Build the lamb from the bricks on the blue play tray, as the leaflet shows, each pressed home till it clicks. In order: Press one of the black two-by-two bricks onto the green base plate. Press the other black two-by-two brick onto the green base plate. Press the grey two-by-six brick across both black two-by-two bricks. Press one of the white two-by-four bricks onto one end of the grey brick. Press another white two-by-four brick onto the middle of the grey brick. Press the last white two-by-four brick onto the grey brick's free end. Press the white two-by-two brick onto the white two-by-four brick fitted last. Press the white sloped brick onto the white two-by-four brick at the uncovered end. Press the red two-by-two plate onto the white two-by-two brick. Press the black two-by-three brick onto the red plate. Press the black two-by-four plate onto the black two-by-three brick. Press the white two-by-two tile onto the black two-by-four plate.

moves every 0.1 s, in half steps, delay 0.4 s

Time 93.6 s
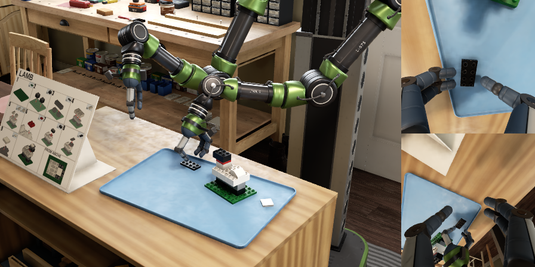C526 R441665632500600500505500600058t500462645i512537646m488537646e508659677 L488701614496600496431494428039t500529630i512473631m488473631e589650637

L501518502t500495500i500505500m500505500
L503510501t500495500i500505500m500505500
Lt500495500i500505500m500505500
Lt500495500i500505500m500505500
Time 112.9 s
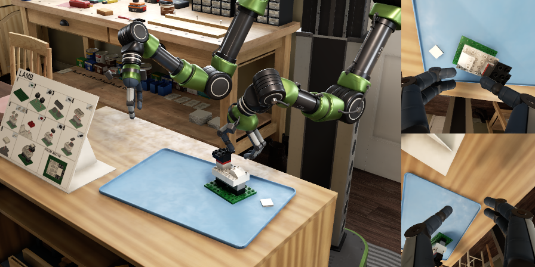C526 R442665632500600500505500600058t500462645i512537646m488537646e508659677 L526679572496600502411496545038t500528629i512473630m488473630e609656614

L530570480498460501500
L513542491498478501500
hold
hold
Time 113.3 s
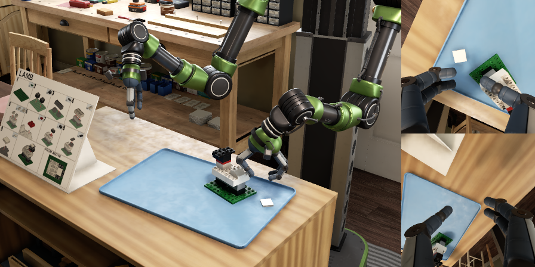C526 R441665632500600500505500600058t500462645i512537646m488537646e508659677 L539693562495600501400495501038t500528629i512473630m488473630e621662620

hold
hold
L503514501
L501530502
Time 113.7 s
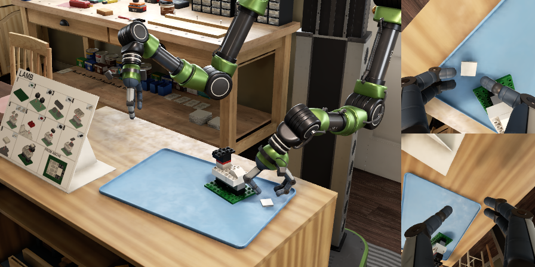C526 R441665632500600500505500600058t500462645i512537646m488537646e508659677 L542701560494600499401494488038t500528629i512473630m488473630e623663622

L501536502
L501530502t500496500i500504500m500504500
L503518501t500495500i500505500
L503512501t500495500m500505500
